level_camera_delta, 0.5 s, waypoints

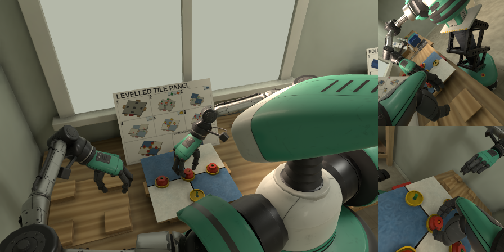R -6 713 685, 2 100 0, -80 1 -59, 35, tips 15 21 125, 23 72 125, 6 72 125, -10 40 66, -22 39 59. L -231 643 542, -1 100 1, -99 -1 -12, 42, tips 15 -18 124, 24 -75 126, 6 -75 125, -10 -40 66, -21 -39 60. Base. Camera 798, 0 60 80, 100 0 0

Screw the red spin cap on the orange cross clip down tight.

R500499498500382500501t499499500i501500500m500500500r500500500l501500499 L500500500499500499499t499500500i500500500m500500500r500499499l500500500 B500500500
